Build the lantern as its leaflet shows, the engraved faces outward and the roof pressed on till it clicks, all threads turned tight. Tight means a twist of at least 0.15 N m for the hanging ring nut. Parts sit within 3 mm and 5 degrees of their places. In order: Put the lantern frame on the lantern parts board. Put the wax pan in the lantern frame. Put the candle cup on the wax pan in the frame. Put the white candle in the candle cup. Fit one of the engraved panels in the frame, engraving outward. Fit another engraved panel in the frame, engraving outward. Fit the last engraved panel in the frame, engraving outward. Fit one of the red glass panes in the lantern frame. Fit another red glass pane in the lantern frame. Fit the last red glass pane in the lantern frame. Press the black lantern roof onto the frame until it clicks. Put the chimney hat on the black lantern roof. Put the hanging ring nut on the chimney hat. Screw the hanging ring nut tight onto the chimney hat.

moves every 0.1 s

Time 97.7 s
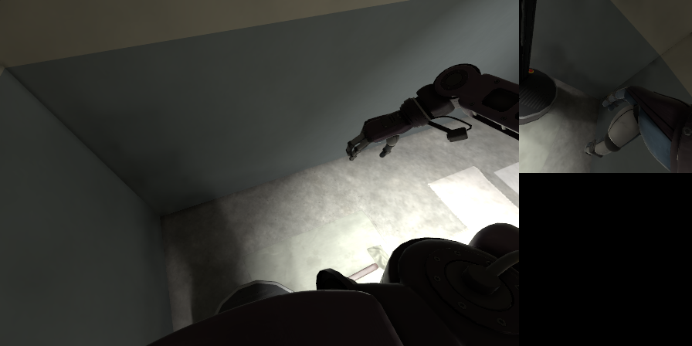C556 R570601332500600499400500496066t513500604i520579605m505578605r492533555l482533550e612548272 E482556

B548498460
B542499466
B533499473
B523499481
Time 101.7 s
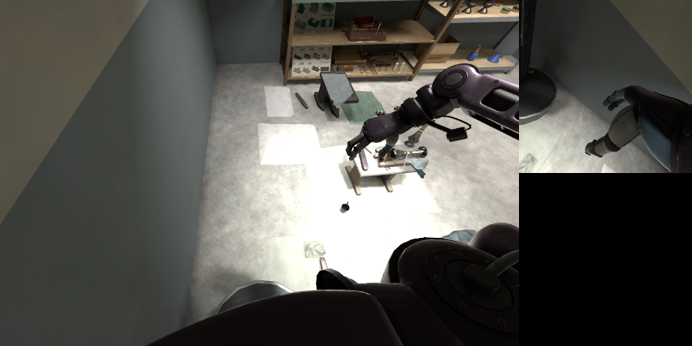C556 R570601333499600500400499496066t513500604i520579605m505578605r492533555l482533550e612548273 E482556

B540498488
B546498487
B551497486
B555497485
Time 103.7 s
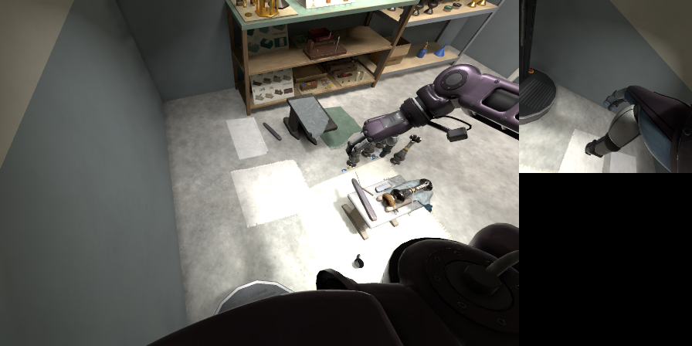C556 R570601332500600499400500496066t513500604i520579605m505578605r492533555l482533550e612548271 E482556

B546498487
B541498488
B535498490
B529499492
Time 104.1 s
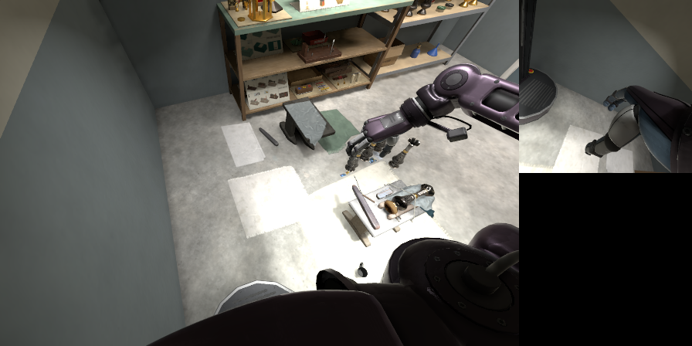C556 R570601332500600500400499496066t513500604i520579605m505578605r492533555l482533550e612548272 E482556

B524499494
B518499495
B511500497
hold
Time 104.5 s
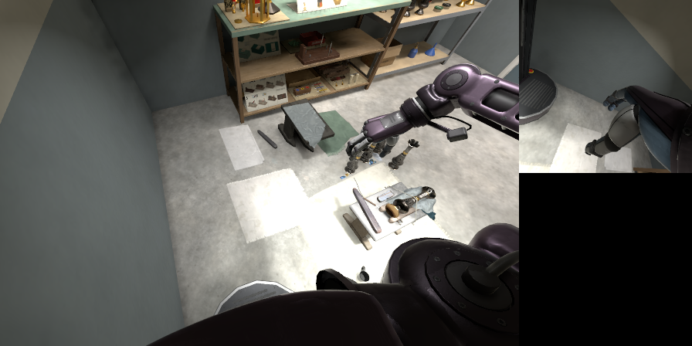C556 R570601332499600499400499496066t513500604i520579605m505578605r492533555l482533550e612548273 E482556

hold
hold
hold
hold
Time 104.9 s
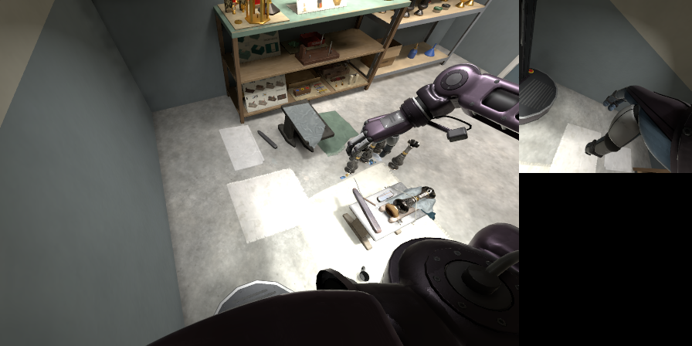C556 R570601332499600500400499496066t513500604i520579605m505578605r492533555l482533550e612548274 E482556

hold
B502500500
B506500500
B511500500
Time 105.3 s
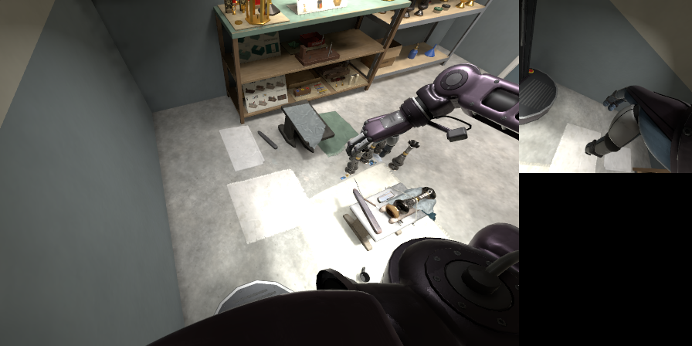C556 R570601333499600500400499496066t513500604i520579605m505578605r492533555l482533550e612548274 E482556

B516500499
B520500499
B525501499
B529501499
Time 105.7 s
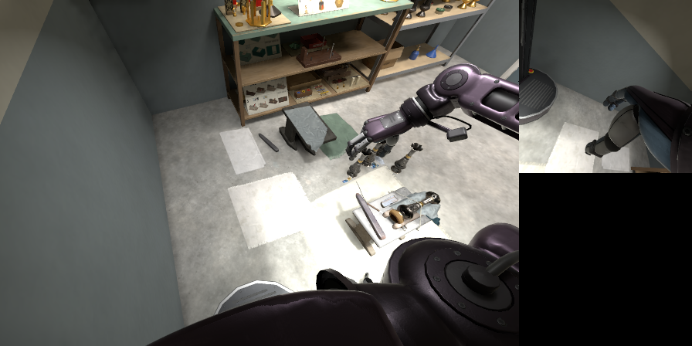C556 R569601333499600500400499496066t513500604i520579605m505578605r492533555l482533550e612548273 E482556

B533501499
B537500499
B541500499
B544501499
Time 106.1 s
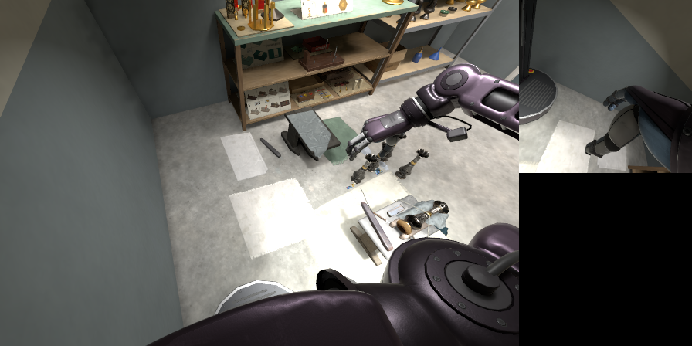C556 R570601332499600500400499496066t513500604i520579605m505578605r492533555l482533550e612548272 E482556

B549501499
B553501498
B555501498
B557501498
